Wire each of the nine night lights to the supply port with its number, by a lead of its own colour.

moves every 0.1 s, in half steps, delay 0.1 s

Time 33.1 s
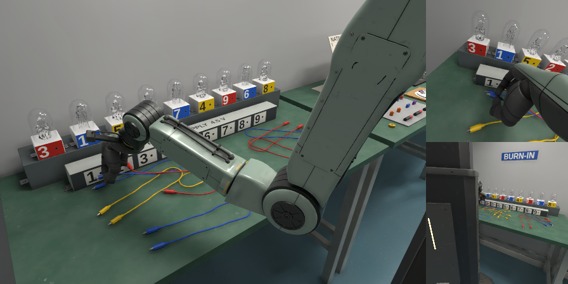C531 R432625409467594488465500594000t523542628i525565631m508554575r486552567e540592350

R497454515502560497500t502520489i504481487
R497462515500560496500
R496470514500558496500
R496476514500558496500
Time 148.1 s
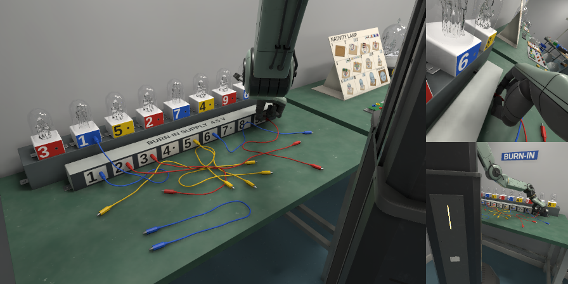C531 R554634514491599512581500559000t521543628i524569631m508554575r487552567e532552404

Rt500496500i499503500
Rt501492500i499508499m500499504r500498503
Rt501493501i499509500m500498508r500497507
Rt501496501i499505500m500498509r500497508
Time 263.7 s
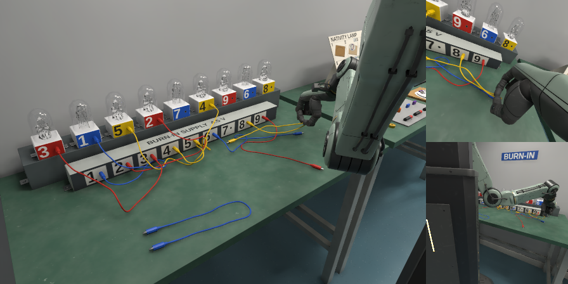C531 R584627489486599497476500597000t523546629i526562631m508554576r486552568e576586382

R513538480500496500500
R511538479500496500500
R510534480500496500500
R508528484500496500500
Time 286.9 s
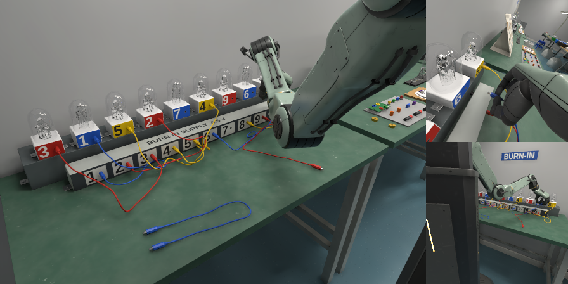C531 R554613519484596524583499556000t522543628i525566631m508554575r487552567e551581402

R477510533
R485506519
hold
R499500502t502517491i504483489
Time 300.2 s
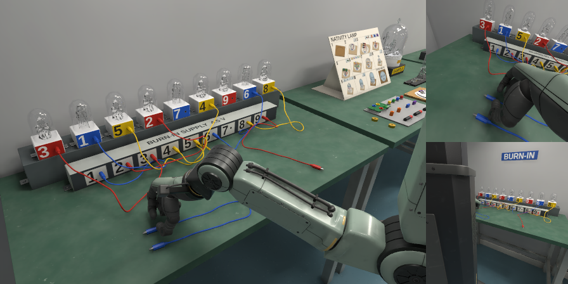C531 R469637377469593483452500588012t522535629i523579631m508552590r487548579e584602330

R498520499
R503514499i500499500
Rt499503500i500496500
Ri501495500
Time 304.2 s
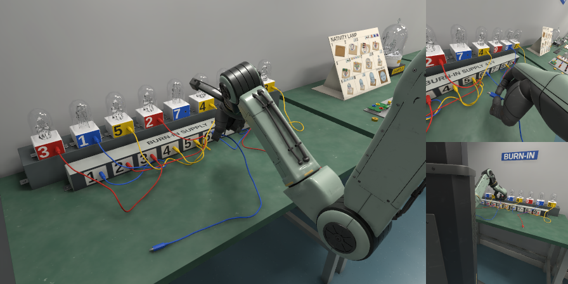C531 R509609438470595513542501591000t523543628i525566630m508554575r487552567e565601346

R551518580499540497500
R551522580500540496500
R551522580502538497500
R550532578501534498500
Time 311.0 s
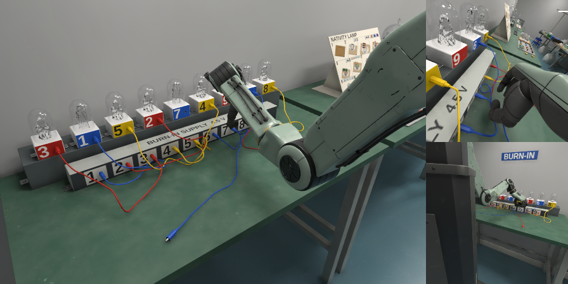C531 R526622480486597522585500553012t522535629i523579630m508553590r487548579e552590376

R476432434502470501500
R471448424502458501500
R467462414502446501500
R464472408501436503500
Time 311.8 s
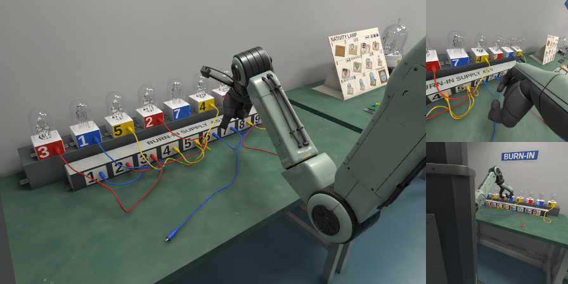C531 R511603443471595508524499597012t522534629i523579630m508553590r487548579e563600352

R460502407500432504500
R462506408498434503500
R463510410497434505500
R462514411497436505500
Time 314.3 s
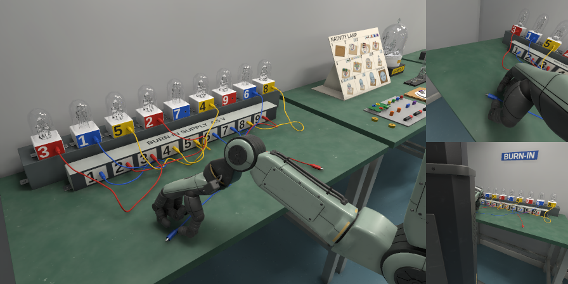C531 R480640373482594470416500554012t522534629i523579630m508553590r487548579e586602326

R500512500
hold
Rt499501500i500499500
Rt500504500i501495500
hold
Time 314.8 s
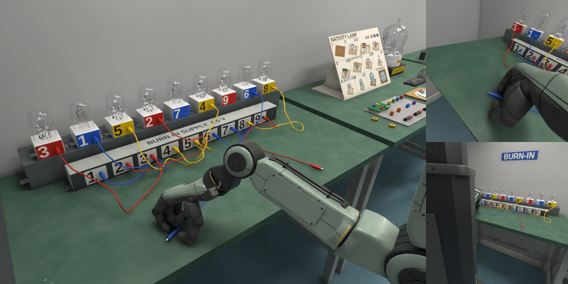C531 R480641373481594470416500554012t523535628i523578630m508553590r487548579e586602325

Ri500496500
Ri500496501
Rt499502501i500496501
Rt499502500i500495500
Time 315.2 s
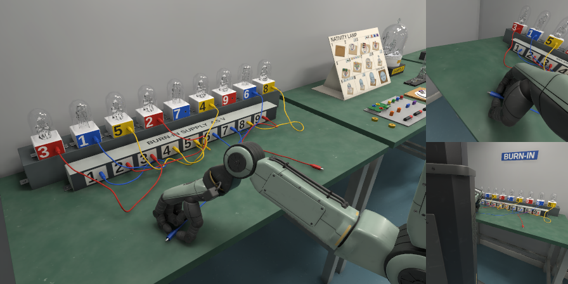C531 R480641373481594470416500554005t523538628i524572631m508553590r487548579e586602325

Rt499503500i500495500
Rt500503500i501495500
Rt499504500i500498500
Rt500502499i501497498m500500499
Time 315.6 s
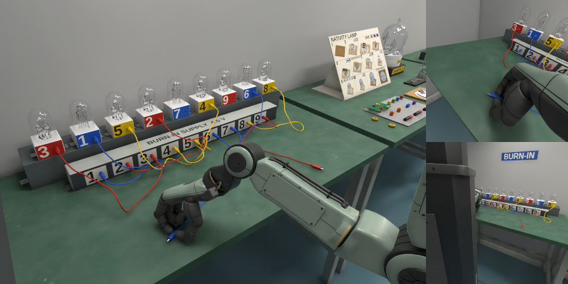C531 R480641373481594470416500554001t523540628i524568631m508553590r487548579e586602325

Rt501510495i502490494m500500496r500501497
Rt502516491i504484489r500500496
Rt502518491i503483489m500500496
Rt502519491i504482490m500500496r500500497
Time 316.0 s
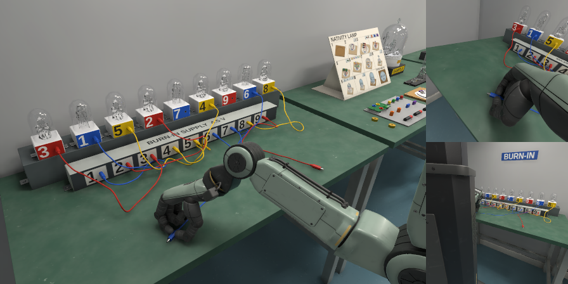C531 R480641373481594470416500554000t523542627i525566630m508553587r487549577e586602325

Rm500500496r500500497
Rm500500496r500500497
Rt502519490i504482489m500500496r500501497
Rm500500496r500501497
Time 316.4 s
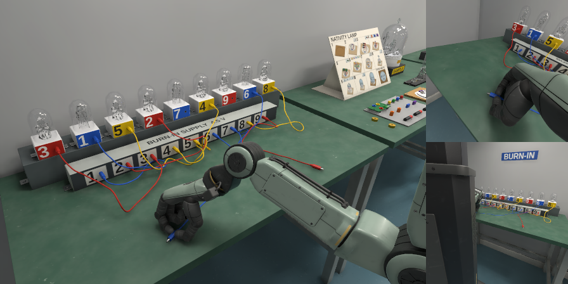C531 R480641373481594470416500554000t523542628i525565630m508553582r487548573e586602325

R500500500
R500486500m500501497r500501497
R499466502
R502452511500506500500t501515492i503486491m500501498r500501498
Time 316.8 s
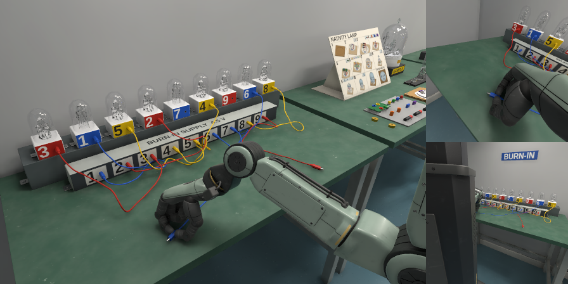C531 R480640373481594470416500554000t523543628i525565631m508553577r487550569e586602325

R506446528500516500500t501511495i502489494m500501498r500501498
R509448556500534500500t501508496i502492495r500502499
R514456581501550498500t501509496i502491495
R516460589501556498500t501511494i502489493m500499501
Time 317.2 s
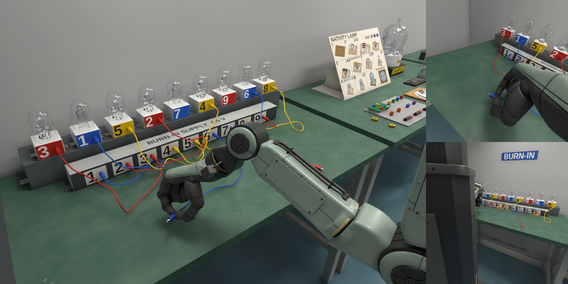C531 R482628382476594474427500569000t523542628i525566631m508555574r487552567e583602327

R516460594501558498500t501513493i502487492
R515462595502558497500t502515492i503486491
R513464594502558497500t502517490i503484489
R513468594502558497500t503519489i502482488
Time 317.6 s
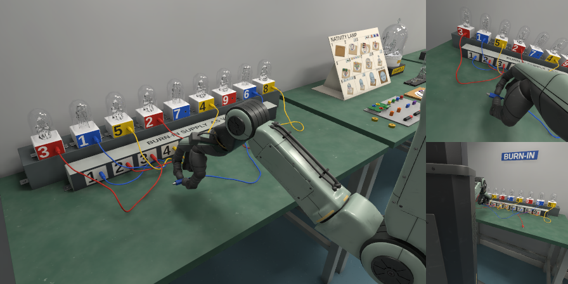C531 R485619403468594487464501593000t523542628i526565631m508554575r487552567e576603334

R515474595502560497500
R515478595500560496500i504483489
R513482594500558496500
R513486594502558497500
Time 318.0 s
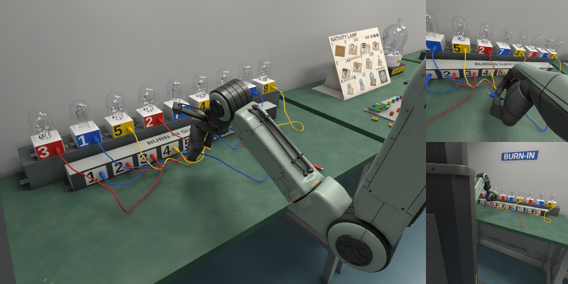C531 R488614422467594500502501600000t523543628i525565630m508554575r487552567e567602342

R513492594501560498500
R511496593499560497500
R510498595500558496500
R509500596500558496500
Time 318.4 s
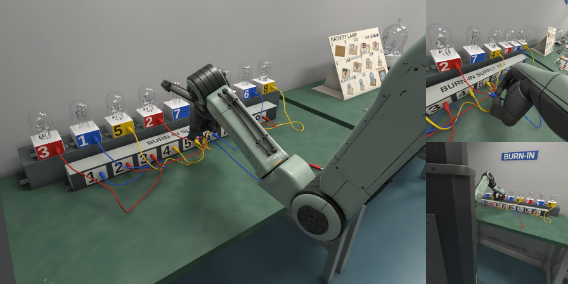C531 R491612444471595513546501589000t523543628i525565630m508554575r487552567e553597355

R507502595499556497500
R497504589499544497500
R485508578499532497500
R478510564501518498500
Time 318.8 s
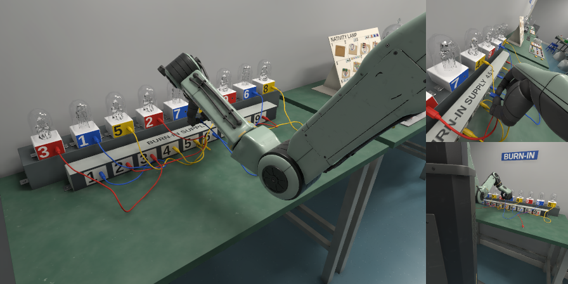C531 R492612465480595522577501564000t523543628i525565630m508554575r487552567e539588371

R472512551501508498500
R472512539500502500500
R475510531
R486506517
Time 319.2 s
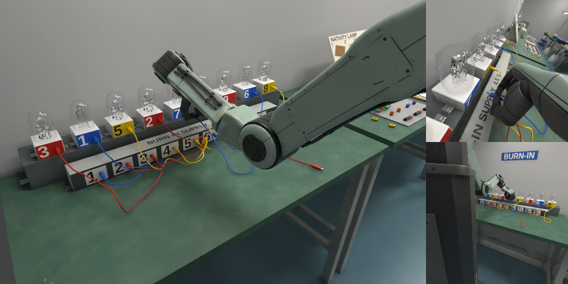C531 R486615478483596524582500557000t523543628i525565630m508554575r487552567e530577382

hold
Rt502517491i503484490
Rt501513494i502488493m500501499
Rt501509496i502492495r500500499
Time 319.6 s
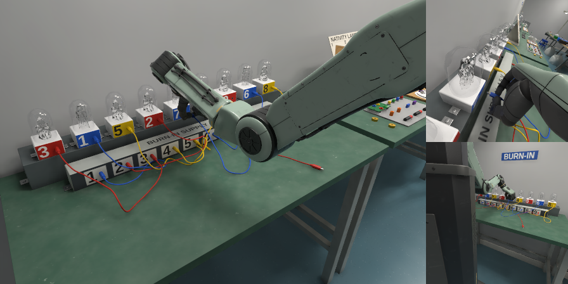C531 R485615479483596524582500557000t523543628i525566631m508554575r487552567e530577382

Rt501508496i502492496
Rr499500500
R500500500m500499501r500500501
hold
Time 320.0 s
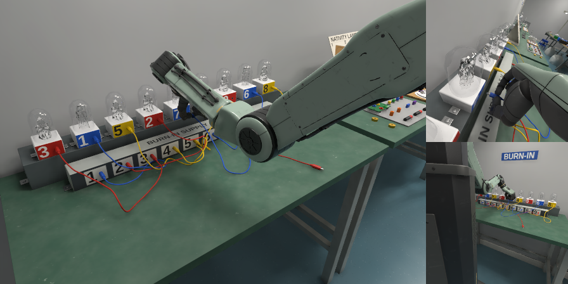C531 R485615479483596524582500557000t523542628i526566631m508555574r486552566e530577382

R496500507
R490500512
R489498514499500497500
R490498512499502497500
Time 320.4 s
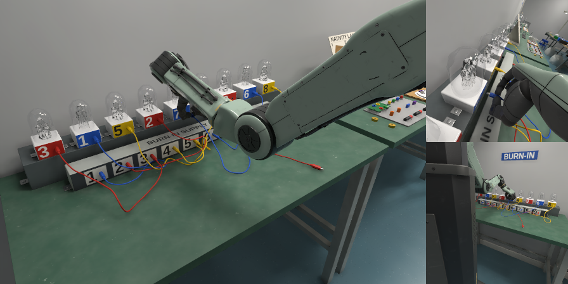C531 R484616480483596524582500557000t523542628i526566631m508554575r487552567e529575384

R492500509500504500500
R491498506499506502500
R494498506t502510495i501491494
R494500506500502500500t502512494i501489493
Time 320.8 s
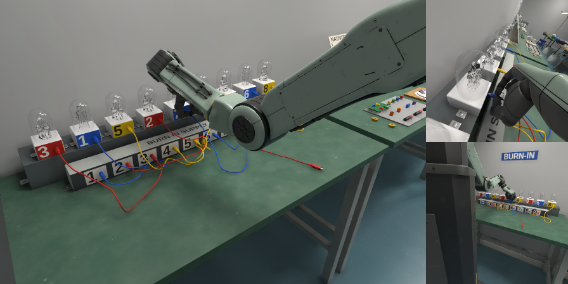C531 R483615482484596524584500555000t522542628i526566631m508554575r487552567e527571386

Rt503514493i502487492
Rt503516492i503485491
Rt504518490i504483489
Rt504522487i504479486
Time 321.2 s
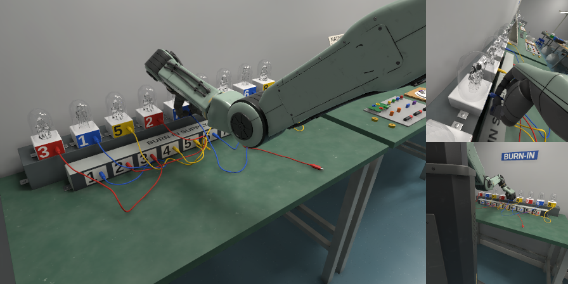C531 R482615483485596524584500554000t522543628i525566631m508554575r487552567e526571387

Ri504479485
R497500505t504524486i505477485
R493500510
R491500513500502500500
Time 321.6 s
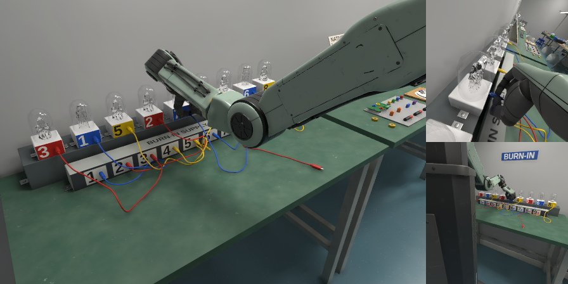C531 R482615483485596524584500554000t522543628i525566631m508554575r487552567e526570387

R490500512498502499500
R490500512498502499500
R487500516
hold
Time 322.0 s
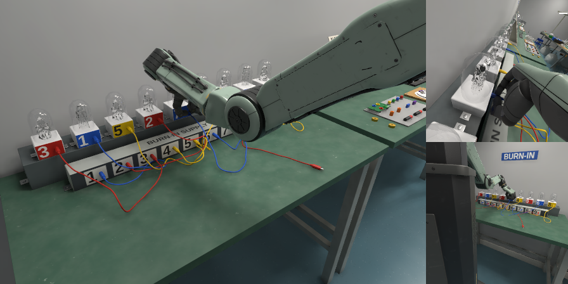C531 R481615484486596523585500553000t521543628i525566632m508554575r487552567e524568389

R487498513500500500500
R487496513
hold
hold
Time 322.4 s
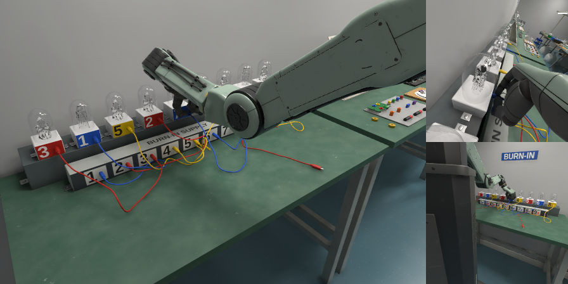C531 R481615484486596523585500552000t520543628i525566632m508554575r487552567e524567389

R493498507
R498500503t504518490i504482487
R499500502t501506497i501493496
Rt500499500i499500500
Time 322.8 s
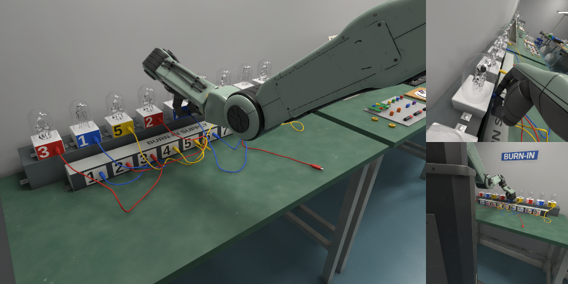C531 R481615484486596524585500553000t520543628i525566632m508554575r487552567e524568389

Ri500501500
Rt500499500i500501500
Rt500499500i500501500
Rt500496500i500503500
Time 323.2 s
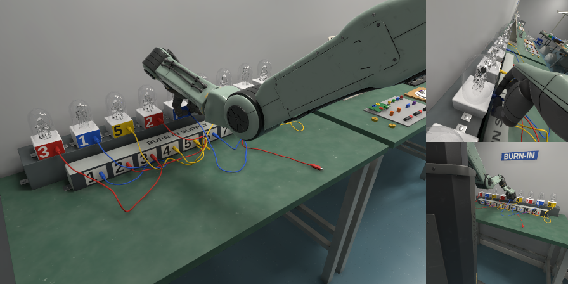C531 R481615484486596524585500552000t520542628i524568632m508554575r487552567e524568389

Rt501492500i499508499m500499504r500498503
Rt502490501i499512498m500499507r500498506
Rt502495501i499508499m500500507r500499506
Rt501499500i499503500m499500507r500499507
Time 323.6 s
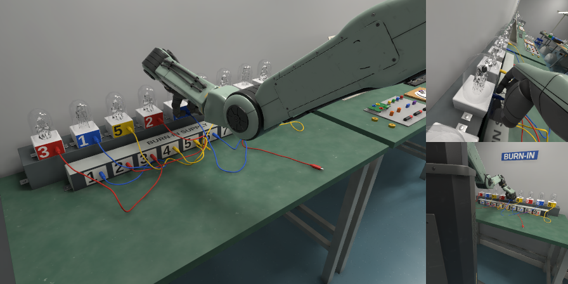C531 R481615484486596523585500553011t521534628i524576631m508553579r487550570e524568389

Rt501502500i500499500m499500507r500499506
R501498498r500498505
R504490493
R510480485m500500501
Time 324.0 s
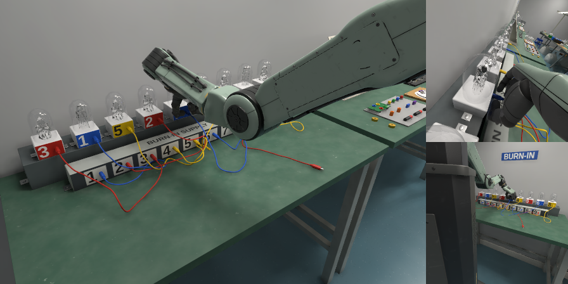C531 R481615484486596523585500553012t522534629i523579631m508553588r487548579e524568388

R518476476
R521478471
R520484473m500500501
R516488479
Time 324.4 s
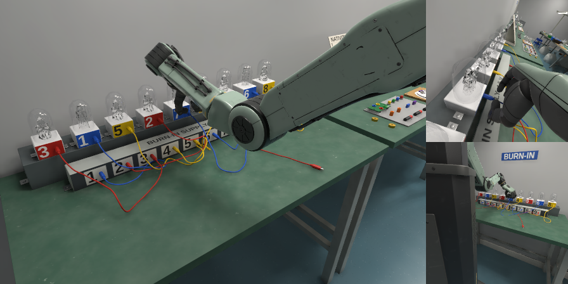C531 R485610479485596524585500553012t522535629i523579631m508552589r487548579e528574384

R508494488
R503498495
hold
hold
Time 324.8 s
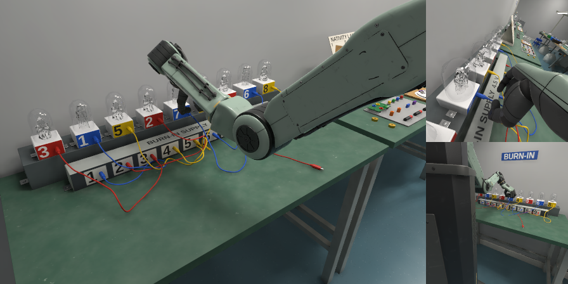C531 R487609476486596524585500553012t522535629i523579631m508552590r487548579e529575383

R515488495
R534476488
R555468481502496501500
R574464474500492500500
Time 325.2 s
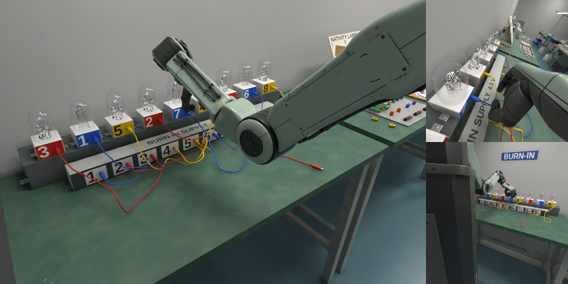C531 R494604474485596524584500554012t522535629i523579631m508552590r487548579e533580380

R586468470500488500500
R592474469500484500500
R597480468501482498500
R605480463501480498500
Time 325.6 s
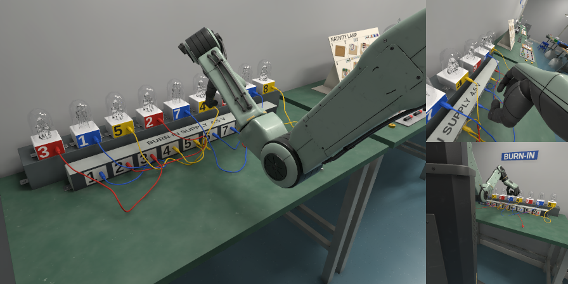C531 R511598468482596523579500562012t522535629i523579630m508552590r487548579e543587375

R611482460500480500500
R613486461500480500500
R610494462500480500500
R609500461500480500500
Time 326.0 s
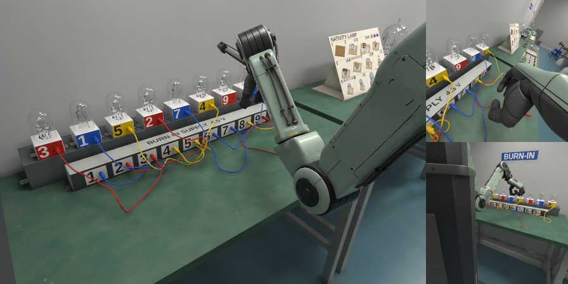C531 R538595458478596520566500575012t522535629i523579630m508552590r487548579e563597362

R606504461500480500500
R602510464500480500500
R598514466500482500500
R592518469500484500500
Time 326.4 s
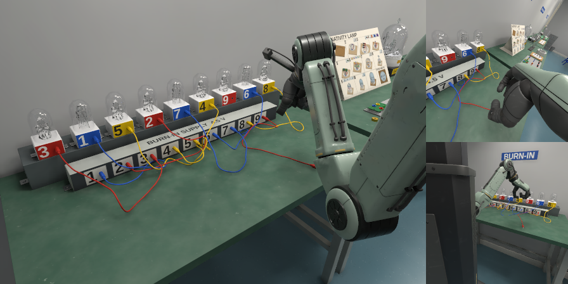C531 R559596451475595517555500584012t522535629i523579630m508552590r487548579e572600353

R585520472500484500500
R583526471500486500500
R583534471500486500500
R577554473501488498500
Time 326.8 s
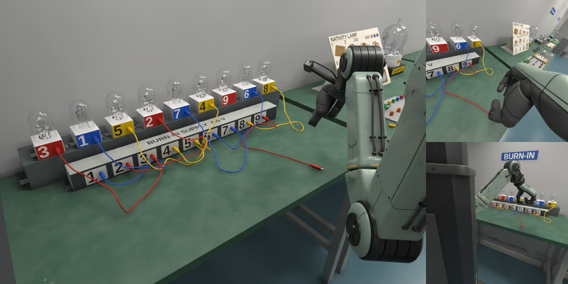C531 R578601444472595513544500590012t522535629i523579630m508552590r487548579e577602342

R567578477501492498500
R551594480500496500500
R535598487
R522582492501500498500
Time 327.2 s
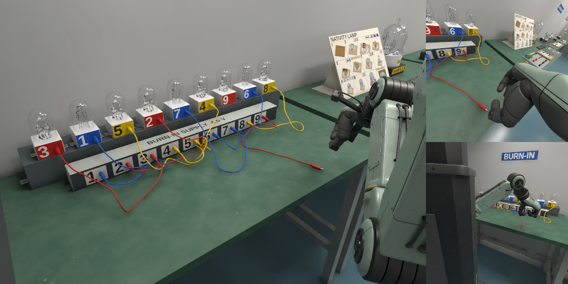C531 R591619439471595512538500592012t522535629i523579630m508552590r487548579e576603330

R513560494
R508534495
R503512499
hold
